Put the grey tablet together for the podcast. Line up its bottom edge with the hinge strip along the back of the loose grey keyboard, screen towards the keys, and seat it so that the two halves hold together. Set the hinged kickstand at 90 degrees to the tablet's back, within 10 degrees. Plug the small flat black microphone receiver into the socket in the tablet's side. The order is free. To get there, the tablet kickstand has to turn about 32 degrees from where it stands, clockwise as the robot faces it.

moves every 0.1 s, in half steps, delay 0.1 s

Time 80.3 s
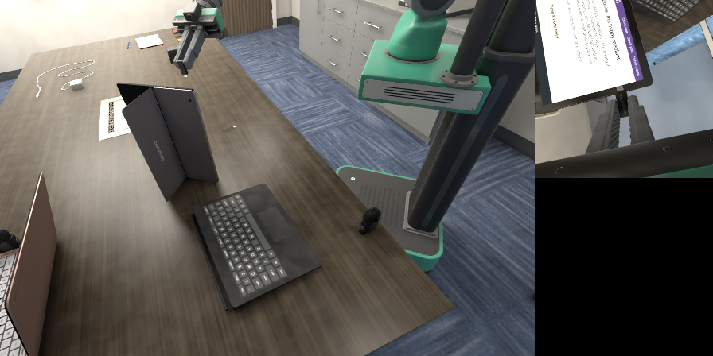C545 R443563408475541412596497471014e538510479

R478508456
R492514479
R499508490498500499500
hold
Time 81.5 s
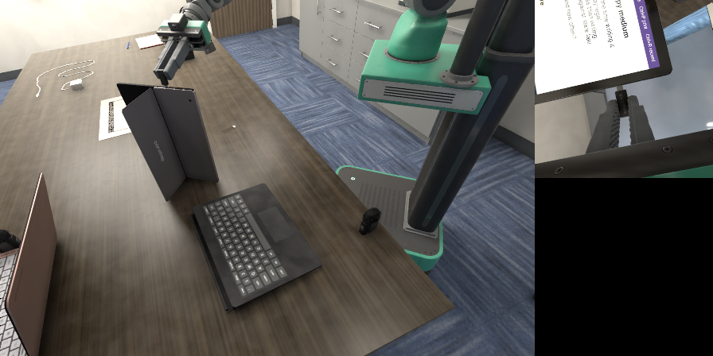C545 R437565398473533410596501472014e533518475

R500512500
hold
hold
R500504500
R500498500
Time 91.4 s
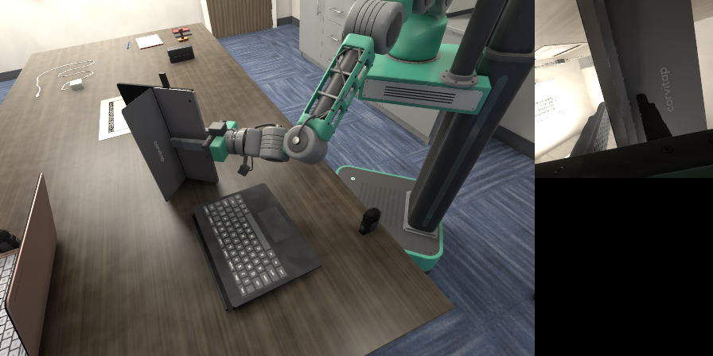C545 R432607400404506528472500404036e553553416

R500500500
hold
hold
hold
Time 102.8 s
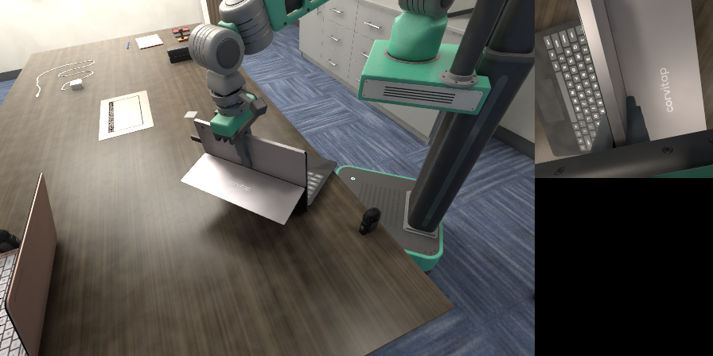C545 R481612377510599505450509414008e546523429

hold
hold
R502500501500500500522
hold
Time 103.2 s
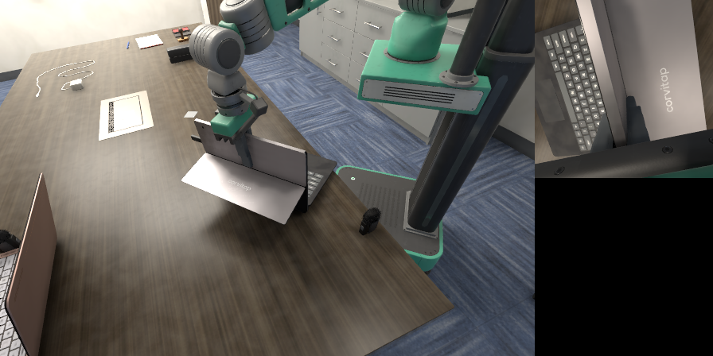C545 R481612377510599505450510414008e546522429

R502496501
hold
hold
hold
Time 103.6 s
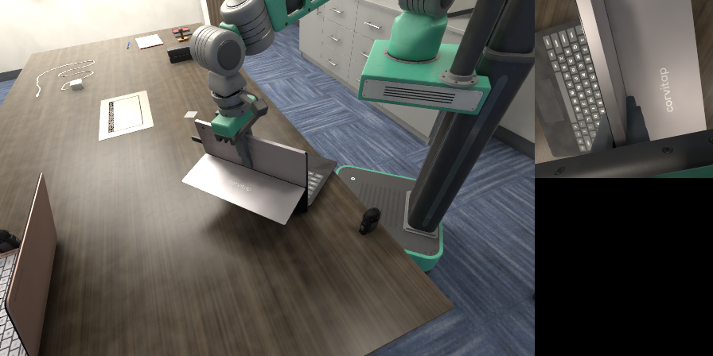C545 R481613377510599505450509414008e546522429

hold
hold
hold
hold
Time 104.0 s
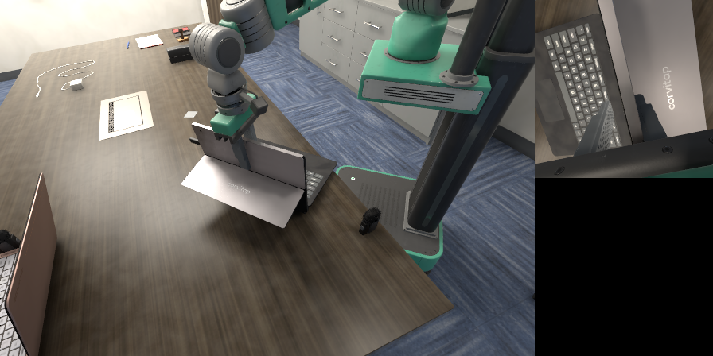C545 R481612377510599505450509414030e546522429

hold
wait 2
R500488493496500510540
R499474486493500519540
R499468476493500526540
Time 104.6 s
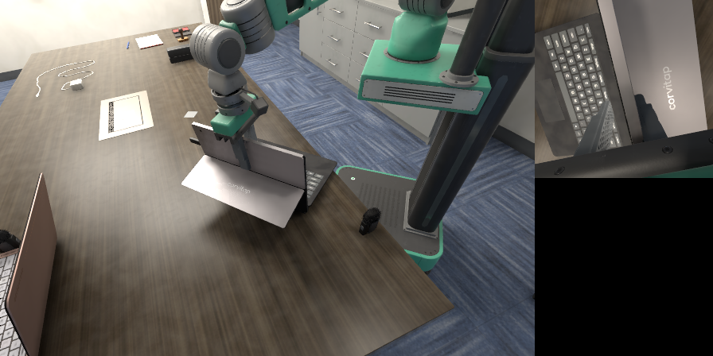C545 R481612377508600505450508414030e547521429

R494474471493500526540
R490486463492500525540
R485490456489500522540
R479504450487502518540
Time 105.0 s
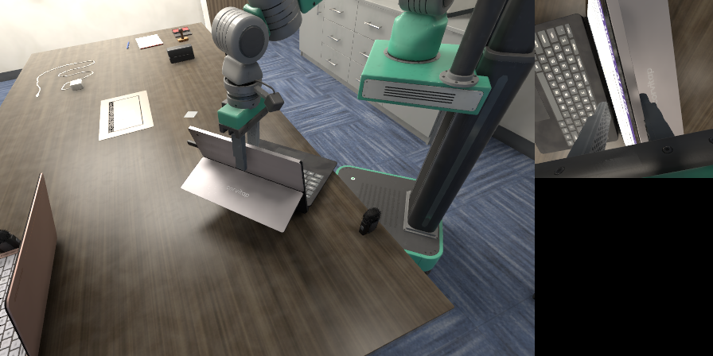C545 R480607371491600499450495414043e554511428

R471518444484500514540
R470532449485500509500
R473532455486500508500
R480528467490500505500
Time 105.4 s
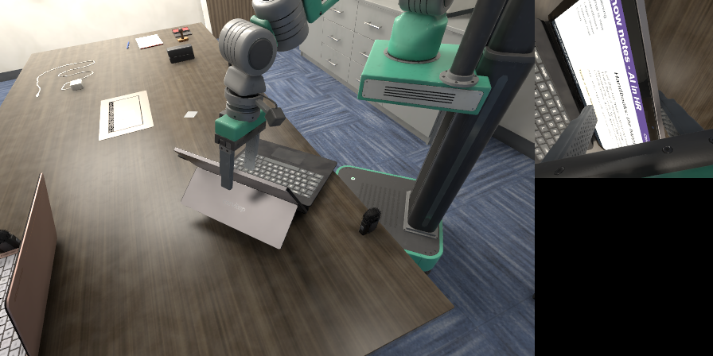C545 R475610360481598490451482415080e554515426

R485524474492500505500
R489522479493500503500
R490520482493500503500
R494514491
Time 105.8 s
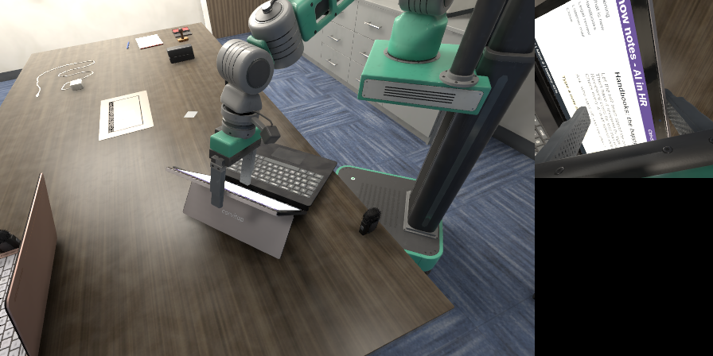C545 R471615354478596485451476416093e552521424

R498506499
hold
hold
R501478498500500500508
R502454497
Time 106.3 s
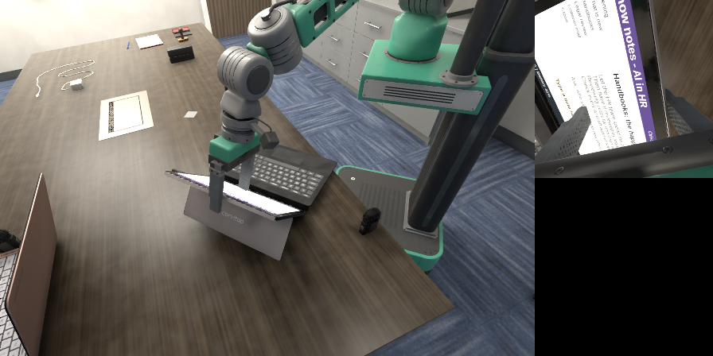C545 R471617353477596483452474416093e551522424

R511422502
R518412516500498500500
R530432539504486500500
R541468563512470500500
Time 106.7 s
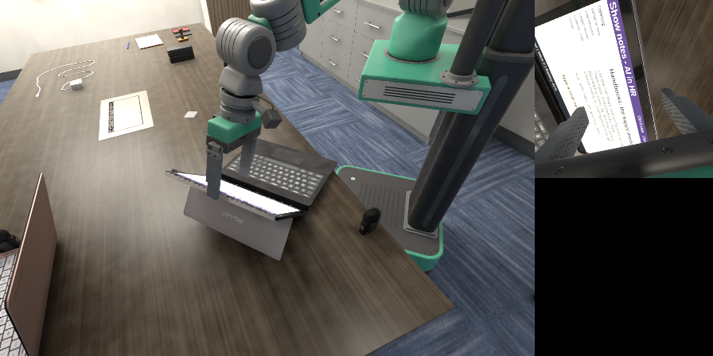C545 R472604353477596483452474416101e554514426

R552504584519456500500
R553522593521448501500
R556536600522444499500
R555540602520444498500
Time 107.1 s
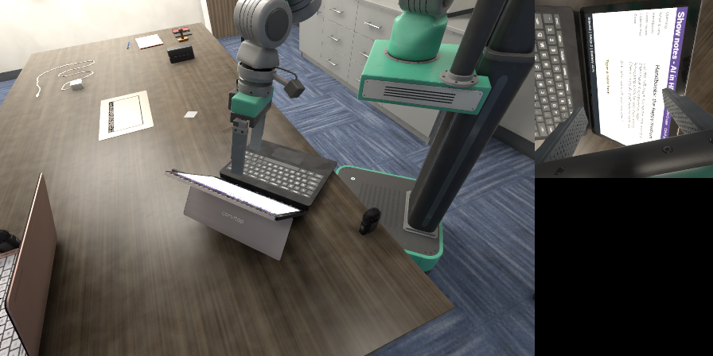C545 R482602368480597487478482404101e561500434

R554544603518442497500
R552546602517442496500
R549550603517442496500
R548554602515444495500
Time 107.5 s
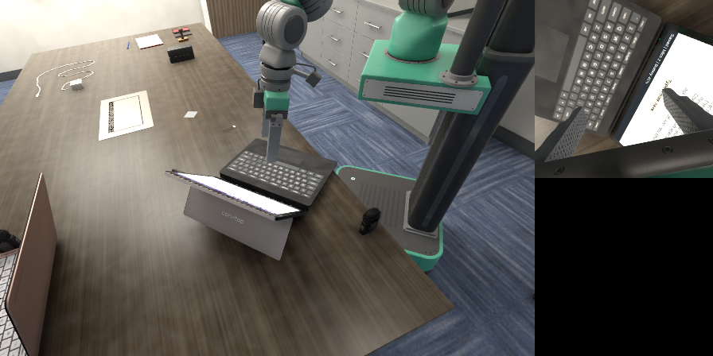C545 R493611389485599492518495402101e565493443

R547558604513444494500
R546562605512444491500
R545566607511442490500
R544568604510442492500
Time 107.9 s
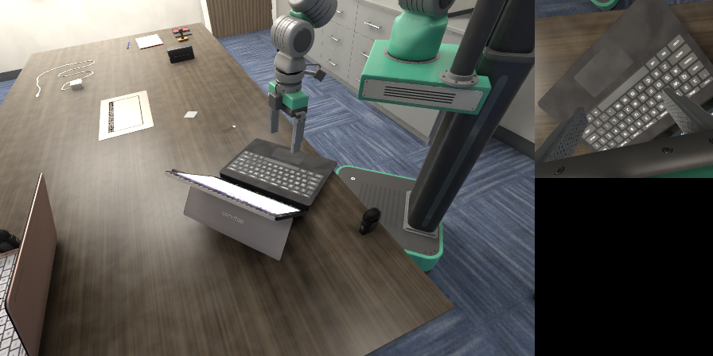C545 R503623410492600496555501417101e566491449

R541570605507442493500
R538566598505448491500
R524544564503466495500
R510518525
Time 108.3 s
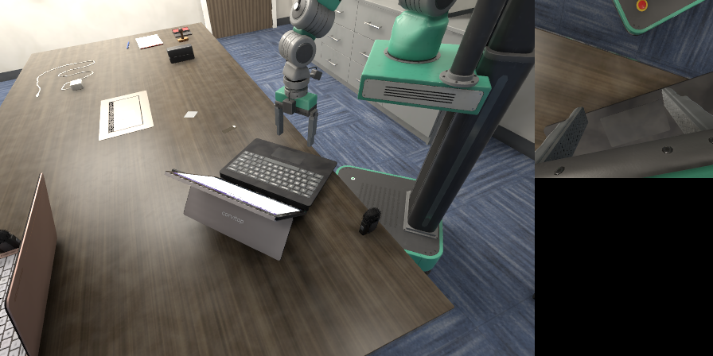C545 R512637431499600499583500445101e563493455

hold
hold
hold
hold
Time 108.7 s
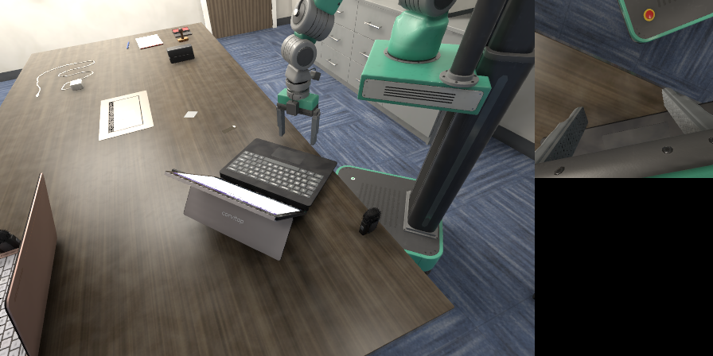C545 R514639434500600499587500450101e562494455

R498498499
R497498498
hold
hold
hold
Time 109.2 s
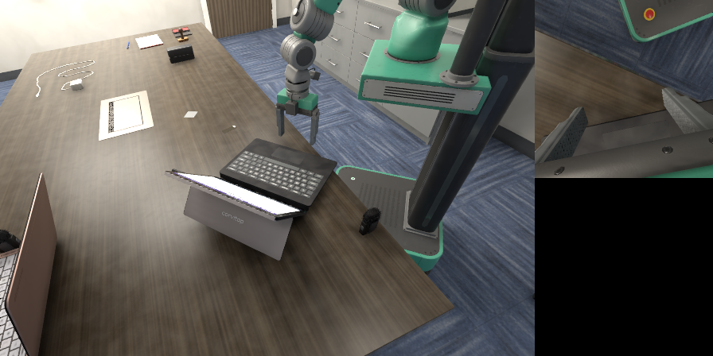C545 R513639434499600499586500450101e562494455

R498522492
R494540482
R492536474
R490514466500504500500
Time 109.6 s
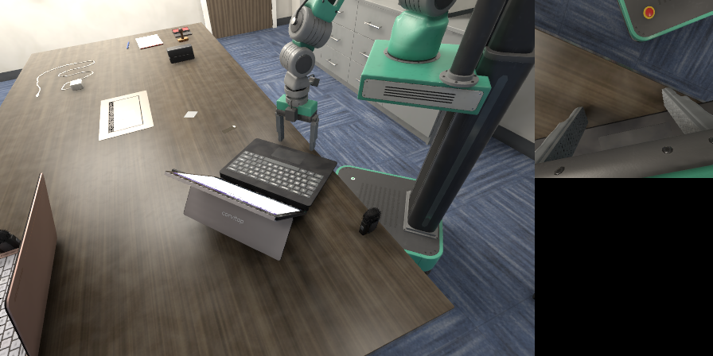C545 R512644432500600500586500450101e560497453

R498500450500508500500
R502500431500514500500
R502498417499516502500
R504498418497516501500
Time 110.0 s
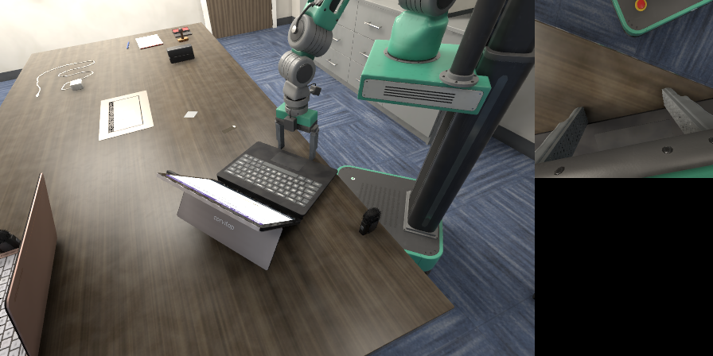C545 R512645421501600501582500443101e558500448

R502498417497516501500
R501498418497516501500
R497498416499516502500
R497500421499516502500
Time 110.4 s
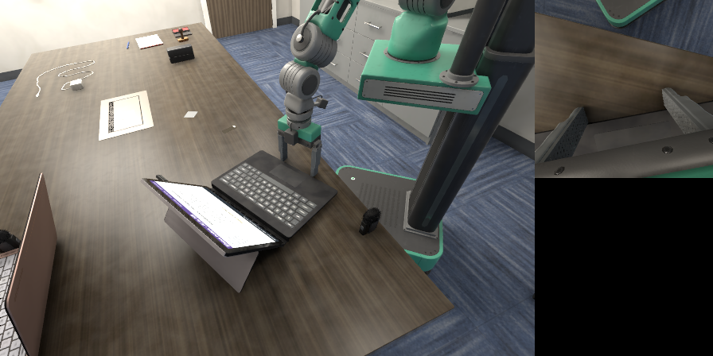C545 R513644405500600500575500434101e559503440

R493498420497514501500
R489498418496514502500
R487498422497516501500
R485498421497516501500
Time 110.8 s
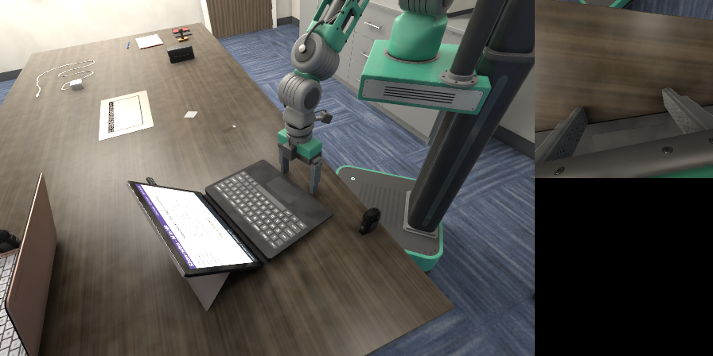C545 R511644389500600500566500425101e559508433

R484500422499514502500
R482498423499514502500
R479498424499514502500
R480500434497514501500
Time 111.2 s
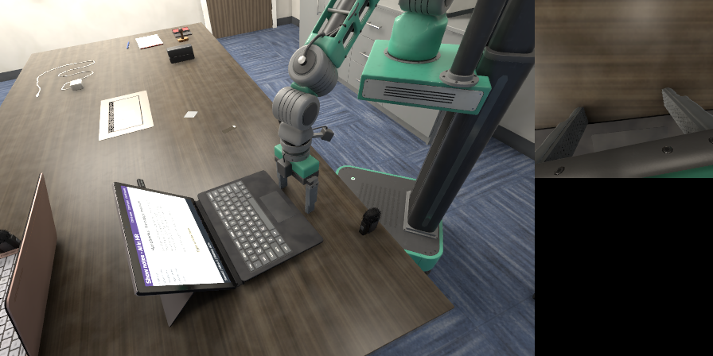C545 R508644373501600501557500418101e558516425

R480498441496512502500
R483498455499510502500
R491498473
hold
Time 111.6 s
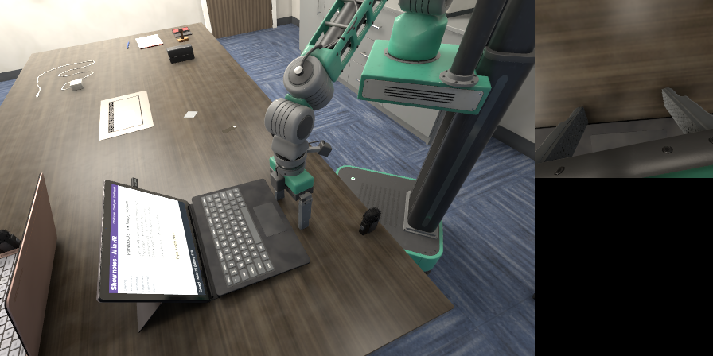C545 R504644363500600500549500413101e556524420

R498498499
R498498499
R500496500
R507480504499498502500
R515464509497498505500
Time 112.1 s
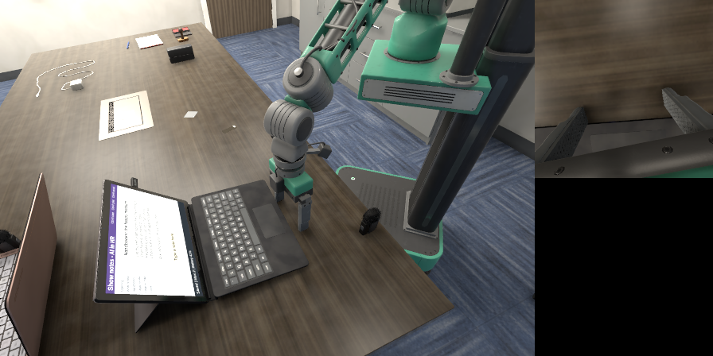C545 R504644362500600500549500413101e556525420

R517454510493500512500
R511454509488500519500
R504450505484500526500
R502450504484500530500
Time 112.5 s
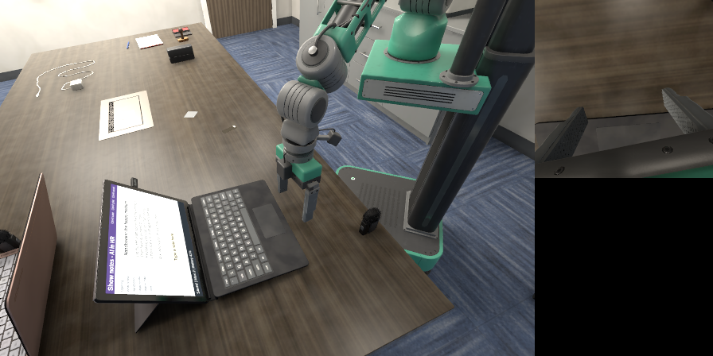C545 R507636364492600495550499413101e562513424

R503446502483500532500
R503446502483500532500
R502448501481500531500
R503448502481500531500
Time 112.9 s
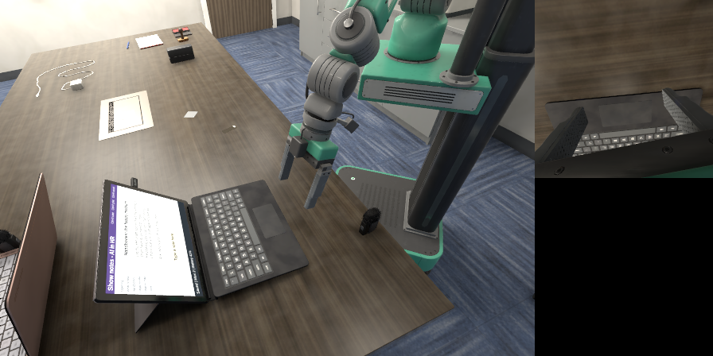C545 R507625364471594483550500413101e572500430

R503446502481500531500
R503448502484500530500
R501468503491500518500
R500488500
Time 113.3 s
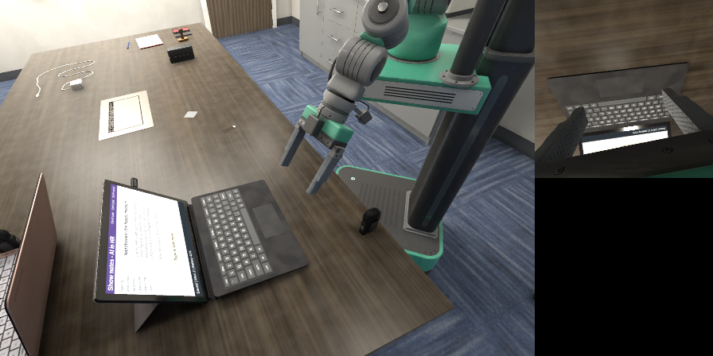C545 R508614364451583471550499413101e580492436

hold
hold
hold
hold
R500502500
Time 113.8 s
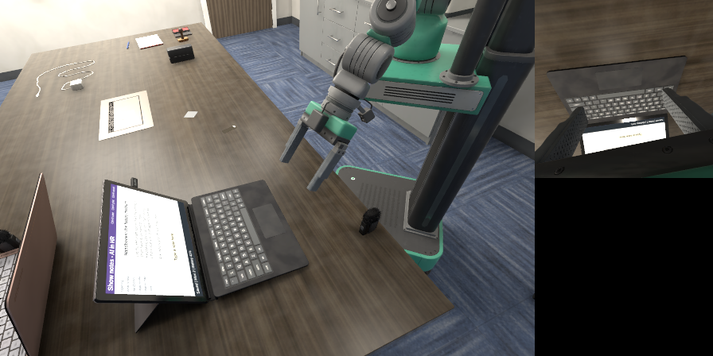C545 R508613364449581470550500413101e582492437

hold
hold
hold
hold
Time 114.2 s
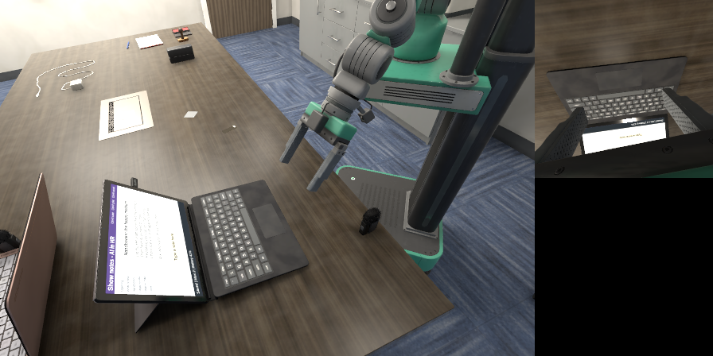C545 R508613364449581470550500413101e581492437

hold
hold
hold
hold
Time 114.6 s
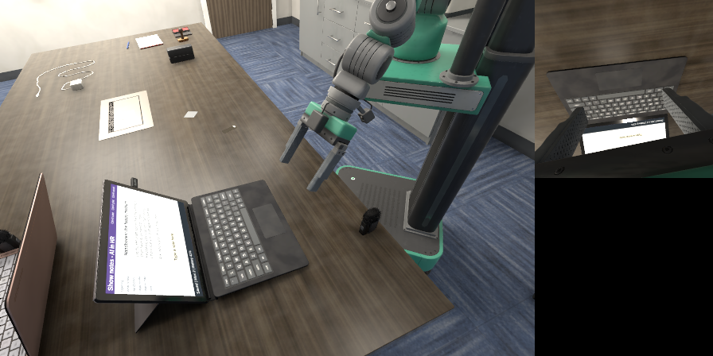C545 R508613364449581471550500413101e581492437

hold
hold
hold
hold
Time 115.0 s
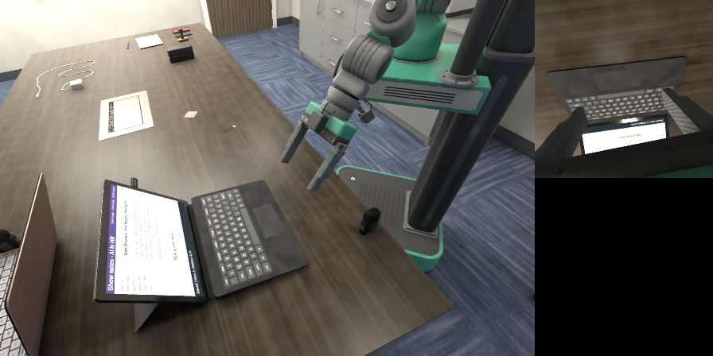C545 R508613364449581471550500413101e581492437

done
